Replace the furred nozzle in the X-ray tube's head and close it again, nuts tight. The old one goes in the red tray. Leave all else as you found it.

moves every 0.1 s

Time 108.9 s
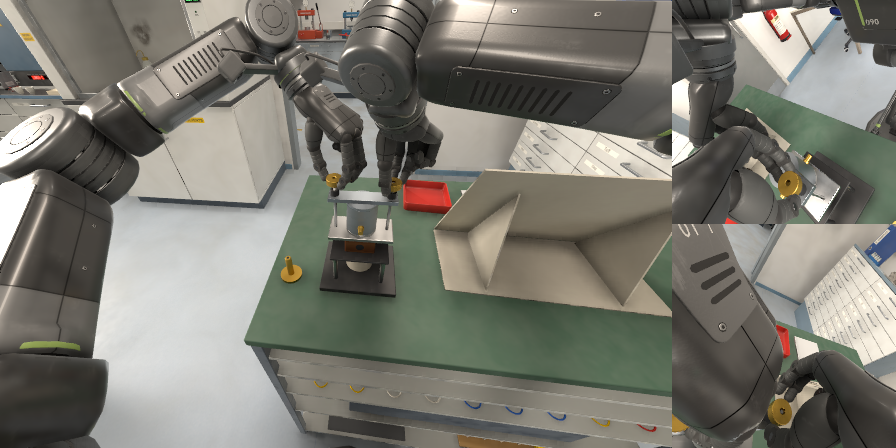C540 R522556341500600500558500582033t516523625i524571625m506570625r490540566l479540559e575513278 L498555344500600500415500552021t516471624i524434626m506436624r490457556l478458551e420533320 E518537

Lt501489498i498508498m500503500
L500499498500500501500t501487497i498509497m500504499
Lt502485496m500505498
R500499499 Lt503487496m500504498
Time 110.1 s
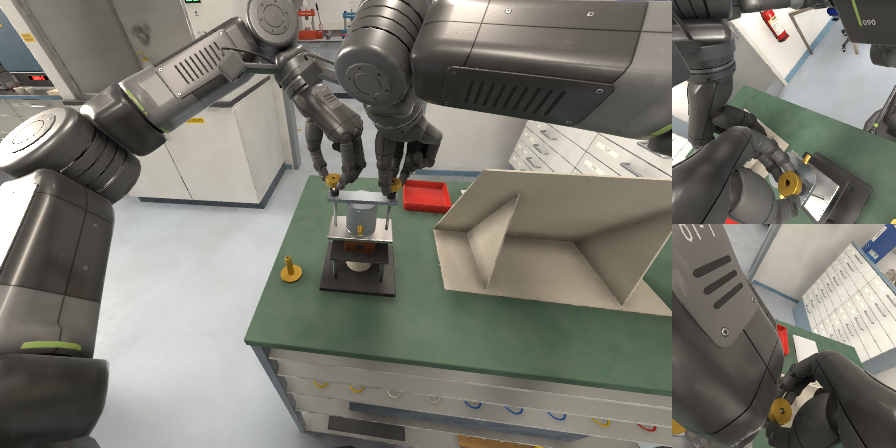C540 R522556341500600500560500580024t515525624i524563625m506565625r490540566l479539559e574513278 L497555344500600500415500553021t515471624i523434626m506436625r490457556l478458551e420533320 E518537

Rt501505499i499498499m500497499
Rt501510498i499497498m500494498r500500497l500500498
R500499498500491500500t501508499i499498499m500496499 L500498498501492500500
R500499498500470500500t501509499i499497499m500496499r500500497l501500497 L500498498501470500500
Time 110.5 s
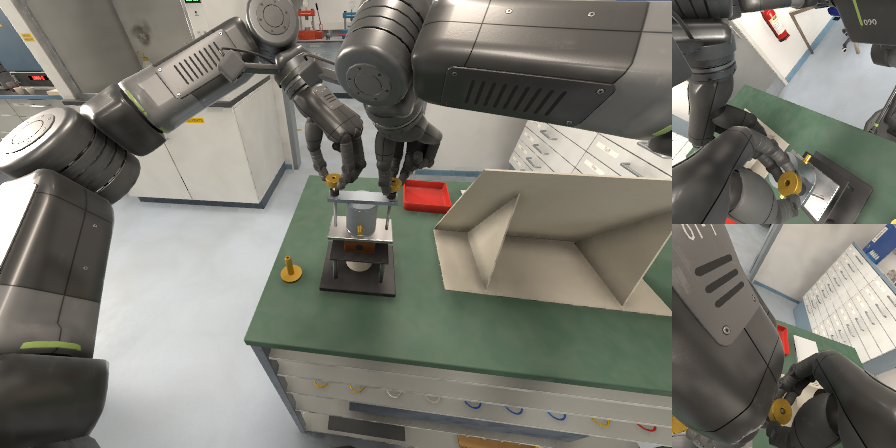C540 R522556341500600500557500582022t515526624i524563625m507564625r490540564l479539558e575513278 L497555344500600500414500551020t515470624i523434626m506436625r490457556l478458551e419533320 E518537

R501499498500450500500t501510498i499495499m499495499r500500497e543516491 L500498498501450500500e464492482
R501498498500441500500r500500497l501501497 L501498498500440500500
R501498498500440500500t501513497i499494498m500494498r500500497 L501498498500440499500e471481477
R501499499500441501500t501514496i499493497m500493497r500500497l500500498 L501498498500441499500e482473478
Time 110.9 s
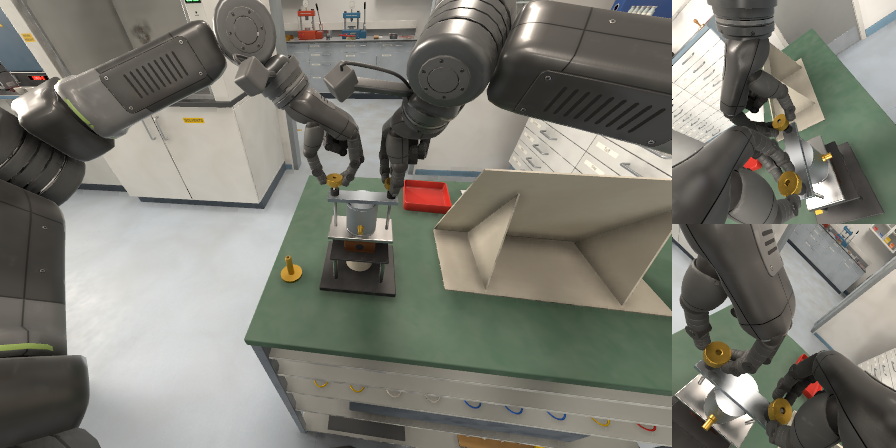C540 R522555341501600499490501599021t515527624i524563625m506564625r491540560l480540554e591521275 L497555345499600500401499483020t515470624i523434626m506436625r490457556l478458551e406529313 E518537

R501499499500443501500t501515496i499492498m500492497l500500498 L501498498501443499500
R502499499500444501500r500501498 L502498498501443499500
R501499499500443500500i499493498l500501498 L502498499501442500500e517465491
R501499499501441500500r499501498 L502498499501441500500
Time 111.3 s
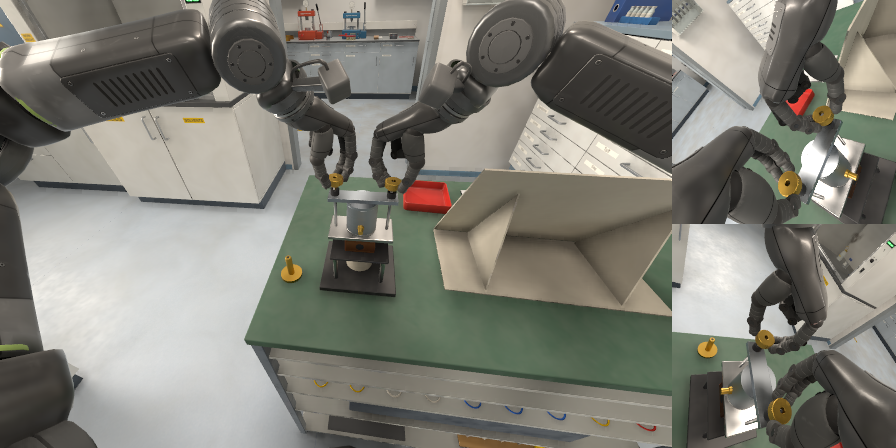C540 R522555341501600499424501565021t515527624i524562625m506563625r491541558l479540552e595534278 L497555344499600499440499420020t515471624i523434626m506436625r490457556l478458551e406517308 E518537

R501499499501439500500 L502498499501439500500e540460496
R501499500500437501500 L502498499501437500500
R501499500500438500500t500515496r500502499l500501499 L502498500501438500500e557464496
R501498499500455500500 L502498500501455501500
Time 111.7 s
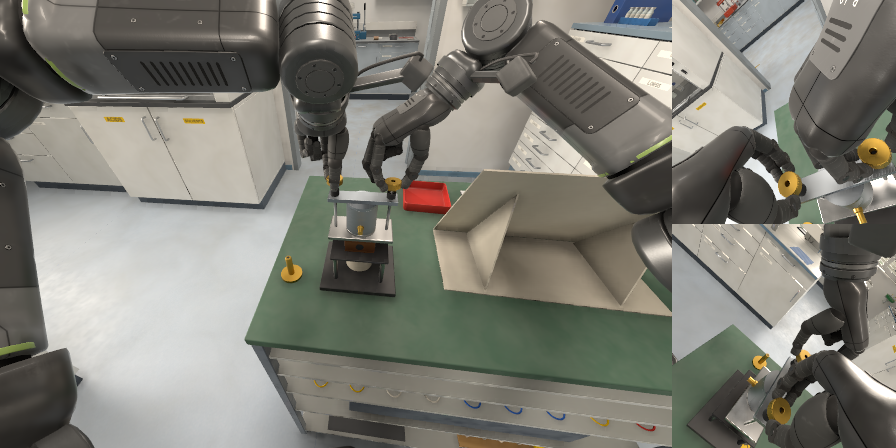C540 R522556342500600500400500490021t517527624i524562625m506563625r490541556l479541551e580539287 L497555345500600499516499401021t515471624i523435626m506437625r490457556l478458551e423503307 E518537

R500496499500478500500 L502498500501477501500
R500496499500494499500 L501498500
Rt498515496
hold
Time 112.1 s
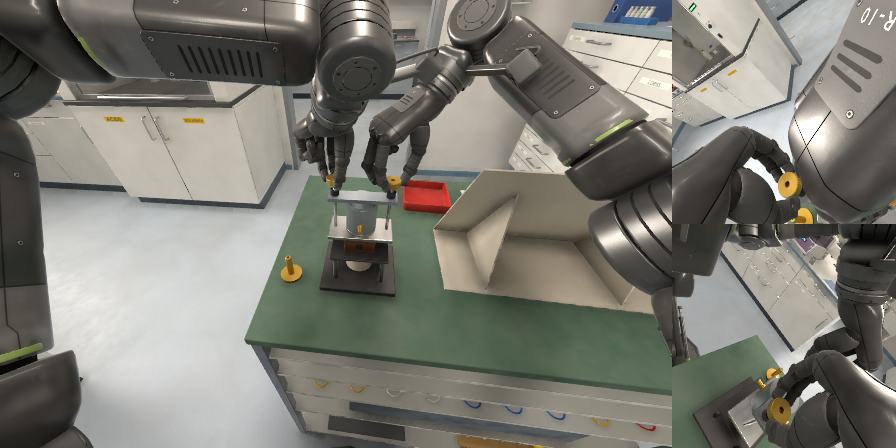C540 R522555341499600500404499471021t516527624i524563625m506563625r490543556l478541551e574537289 L497555345499600500536500407021t514471624i523435626m506437625r490457556l478458551e429500306 E518537

hold
L501492500
R501497500 L501486501
R501491499 L496482506e496495494
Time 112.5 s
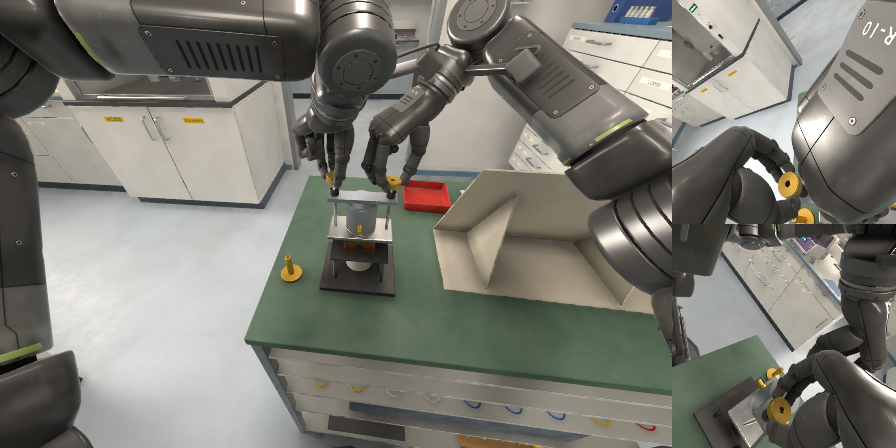C540 R522555341499600500404499471020t516527624i524563625m506563625r490543556l478541551e573537289 L497553345499600500536500407021t515471624i523435626m506437625r490457556l478458551e429500305 E518537

R501486499 L490485513500502500500
R503487495 L478492525500504500500t501486496i499509497m500503498
R506495490500502499500 L470501535500505500500
R512510481500505499500t499511497i499494498m500493497e537512490 L467510545501507500500t501484496m500504498
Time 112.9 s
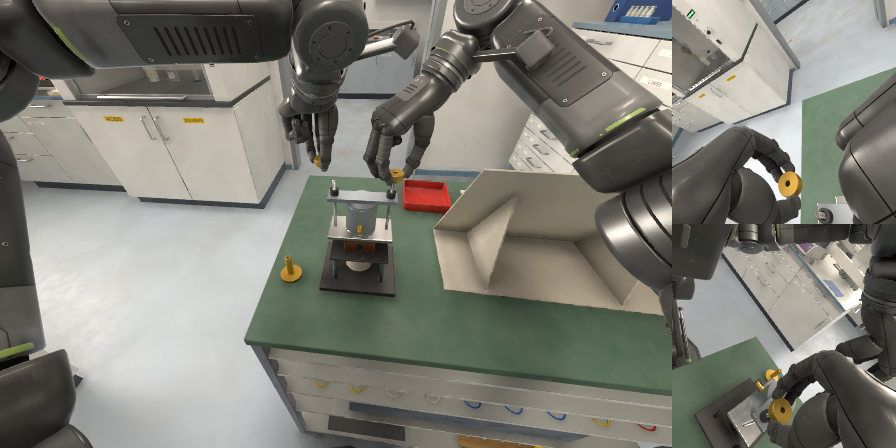C540 R523551340500600500404500472020t514528624i524562625m506564625r490543556l478541551e575535288 L490550353499600500532500405021t515471624i524435625m506437625r490457556l478458551e423502305 E518537

R518523474500509499500t499509498i499495499m500494498 L470517552501509500500i499510497
R524535467500513500500 L476524554501511500500e485525512
R526540464500517500500t501512496m500493497 L483530553500512500500m500505498e492525514
R526543462500519500500t502514496i499494498m500492497 L491536551501512500500e500526517
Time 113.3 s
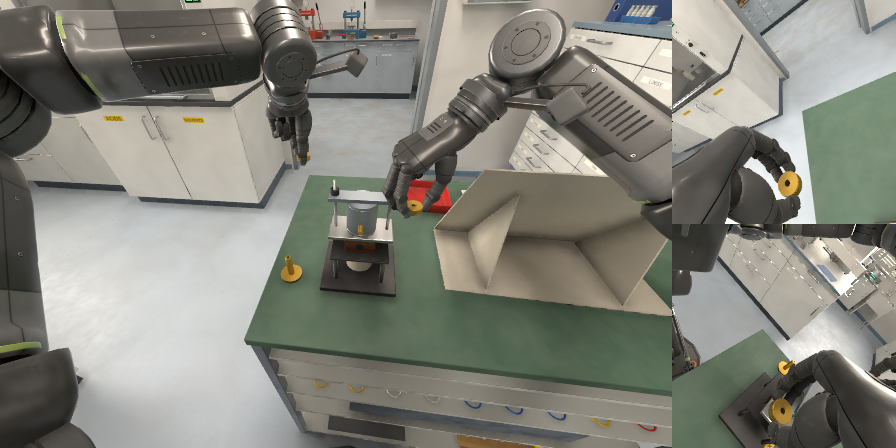C540 R531563329500600501401500487021t513527624i524562625m506564625r490543556l478541551e596546279 L480559374499600499519500402020t514471624i524435625m506436625r490457556l478458551e416511309 E518537

R525542462500521500500t502515496 L497541549501512500500e507528520
R523542463499521501500 L502548543501512500500e511530521
R522541466499520501500 L505553536501512500500e511530519
R518546472500519500500 L506559527501511499500e509531517
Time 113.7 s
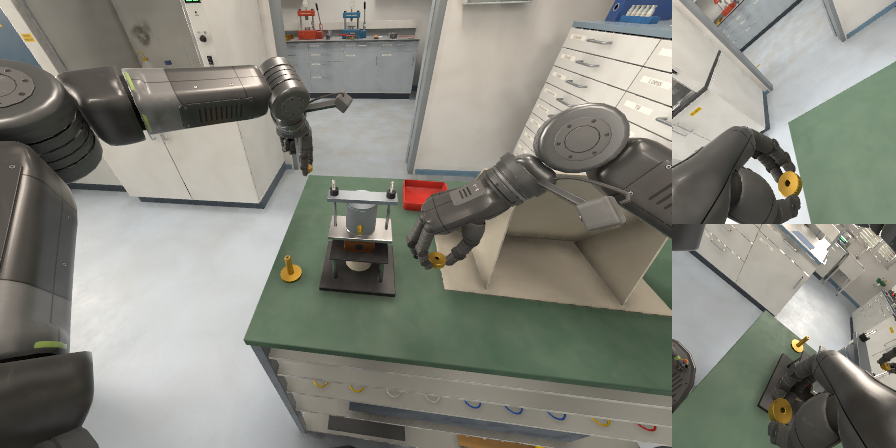C540 R539580315500600500401500515021t513527624i524562625m507564625r490543556l478541551e615556263 L480577392499600499503499400020t514471624i524435625m506436625r490457556l478458551e419522317 E518537

R513551480500517500500 L505562518501509499500e506531514
R507554488500515500500 L503561509501507499500e504530512
R503553493500512500500t502512497i499495498 L502557504501505500500e504527510
R501545496500507500500t502509498i499496499m500494497 L501546501e504520507
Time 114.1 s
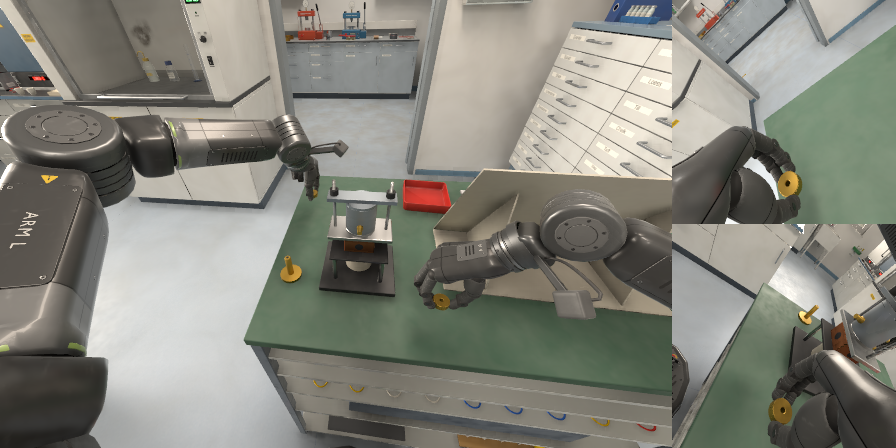C540 R543601310500600500406500535021t514527624i524562625m507564625r490543556l478541551e622565252 L481600397499600500493500400020t514471624i524435625m506436625r490457556l478458551e421534321 E518537

R501532498500503500500t502511497m499493497 L502533500t503484495i498511497m500505499
R501521499t501510498m499494498 L501520499
R500511499 L501510499
R500505499 L500504499
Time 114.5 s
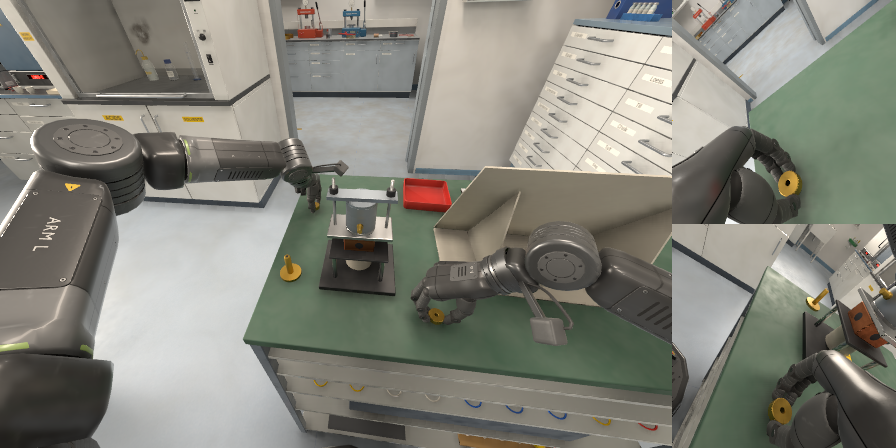C540 R543609309500600500407500538021t515527624i524562625m506564625r490543556l478541551e622569249 L481609397499600500492500400020t515471624i525434626m506436625r490457556l478458551e422537322 E518537

hold
hold
Rt500508498i499497499m500496498 Lt502488497i498509498m500504499
Rt500503500i500499500m500499500 Lt501496499i499503499m500501499
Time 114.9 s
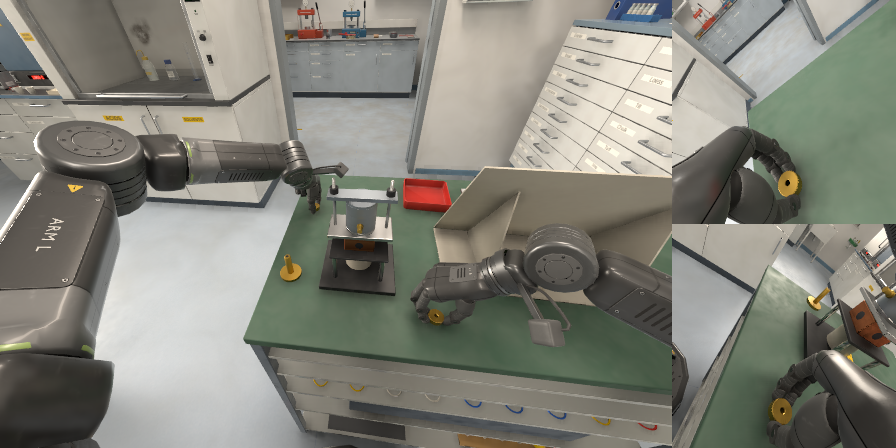C540 R543610309500600500407500538021t515527624i524562625m506563625r490543556l478541551e622569250 L481610397499600501492500400021t515471624i524434626m506436626r490457556l478458551e422537323 E518537

Rt500499500i500501500m500501500 Lt500501500i500499500m500499500
Rt500499500i500501500m500501500 Lt500501500i500499500m500499500
Rt500498500i500502500m500502500 Lt500501500i500498500m500498500
Rt500498500i500503500m500503500 Lt500502500i500498500m500497500
